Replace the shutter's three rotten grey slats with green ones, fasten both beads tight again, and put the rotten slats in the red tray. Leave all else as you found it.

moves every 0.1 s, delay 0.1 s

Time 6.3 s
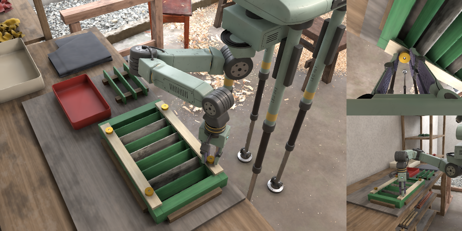C545 R531719423500600499406500535026e474671491

R500499499500440500500
R500500499500440500500e500499500
R501500499500439500500
R501500499500440499500e500500500
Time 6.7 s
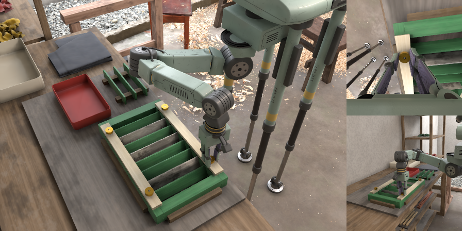C545 R531719423500600500415500448026e474672491

R501500499500440499500e500496502
R501500499500439499500
R501499499500440499500e501496500
R501500498500439499500
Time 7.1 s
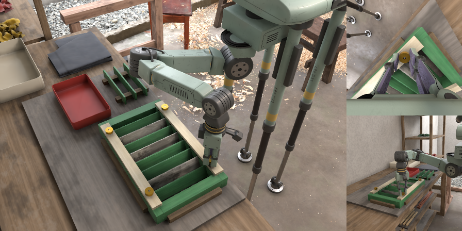C545 R531719423500600500488500401026e473672491

R501500498500440500500e500499499
R501500498500439500500e500498500
R501500499500440499500
R502500499500439500500e500499500
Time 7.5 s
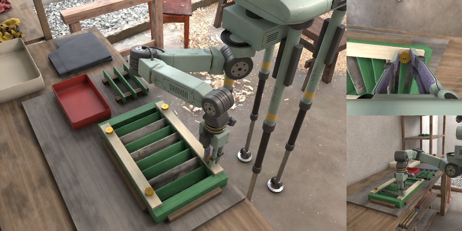C545 R531719423500600500569500428026e474671491

R502499499500439500500
R502499499500439500500e500507496
R502499499500444500500
R502500499500465500500
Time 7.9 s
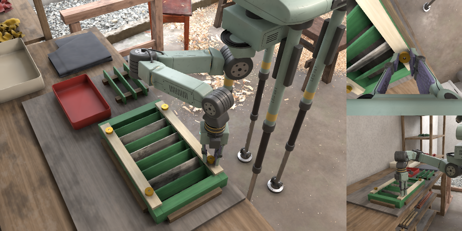C545 R531719423499600500600501510026e473674490

R502500499500487500500
hold
hold
R502500499500525500510
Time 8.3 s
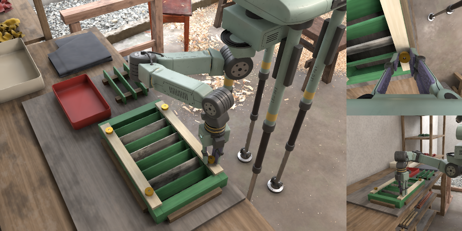C545 R531719423499600500595501530026e473676490

R502500499500549500500
R501500500500559500500
R500499501500561500500
R500499500500561499500
